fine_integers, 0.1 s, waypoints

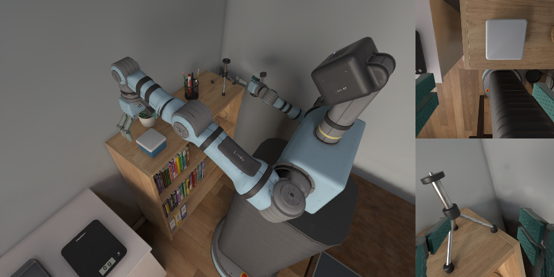R 474 -447 1163, 83 -51 -20, -55 -78 -29, 89. L 552 211 1267, 0 0 -100, 0 -100 0, 120. Camera 76 495 1834, 35 -53 -77, -80 -60 5
47371,-44673,116263,21097,-9598,18799,8943,55198,21129,126748,-31403,9,10,12000

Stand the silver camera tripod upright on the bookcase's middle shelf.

53319,-44222,117004,19682,-8315,18498,7491,55266,21173,126702,-31413,11,37,12000
